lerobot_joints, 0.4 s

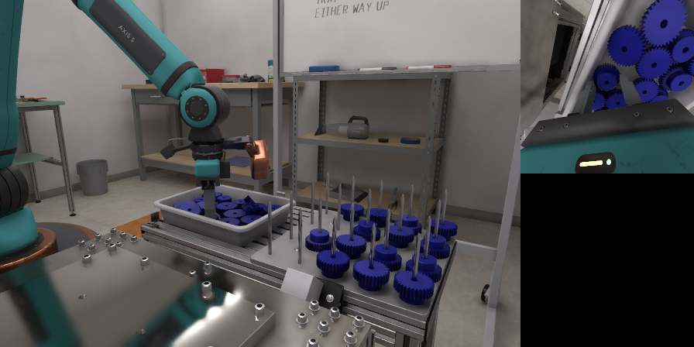R joints -4 13 123 0 45 -19, 654 38 32, 0 0 -100, -38 92 0, 44. Camera 960 -615 300, -27 93 -25, 96 28 -1
{"j1.pos": -3.6, "j2.pos": 12.6, "j3.pos": 122.7, "j4.pos": 0.0, "j5.pos": 44.7, "j6.pos": -19.0, "grip.pos": 40}

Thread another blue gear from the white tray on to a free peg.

{"j1.pos": -3.6, "j2.pos": 13.0, "j3.pos": 123.1, "j4.pos": 0.2, "j5.pos": 43.6, "j6.pos": -19.2, "grip.pos": 40}
